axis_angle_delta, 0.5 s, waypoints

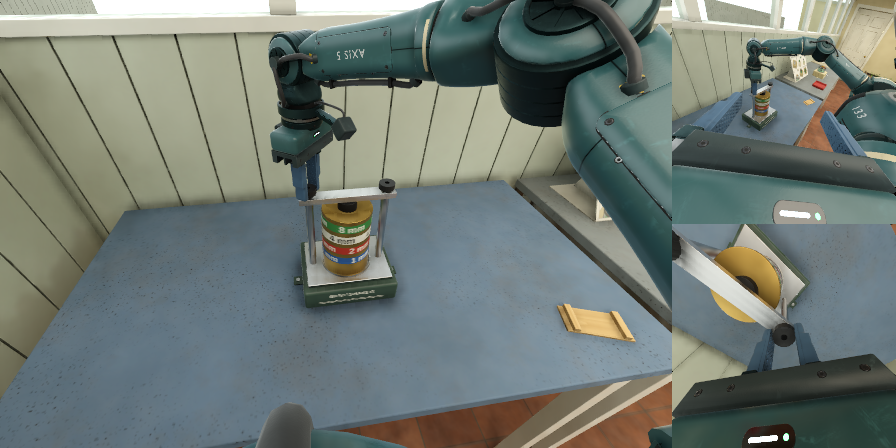R 564 -23 255, 0 -1 -100, -81 59 0, 29. L 239 271 491, 50 -85 -16, -86 -50 -3, 110. Base. Head -8 40. Camera 113 -12 548, 76 -11 -64, -14 -99 0

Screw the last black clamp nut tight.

right position: 0.0 0.0 -0.1; rotation: -0.01 0.03 1.00 1.4; gripper: 4.4
left position: 0.0 0.0 0.0
base: 0.0 0.0 0.0
